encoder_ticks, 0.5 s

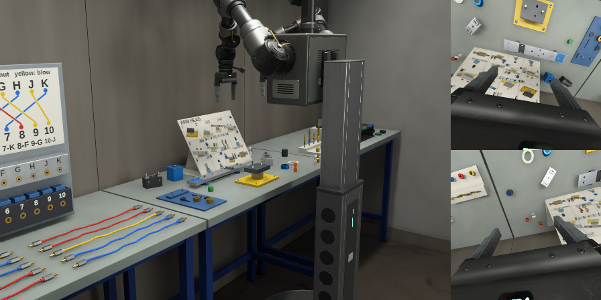R joints -47 135 36 109 -61 20 145, 486 -406 362, 0 0 -100, 0 100 0, 110. L joints 137 -11 -140 107 -22 30 -155, 457 14 372, 0 0 -100, 0 100 0, 110. Torso joints 932. Base. Camera -866 1745 613, 59 -77 -22, -79 -61 -1
1508,3578,2456,3289,1352,2278,3697,110,3604,1921,451,3270,1794,2388,289,110,932,0,0,2048

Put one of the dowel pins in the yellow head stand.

1510,3578,2456,3291,1351,2277,3698,110,3464,2070,529,3358,1597,2231,448,110,932,0,0,2048
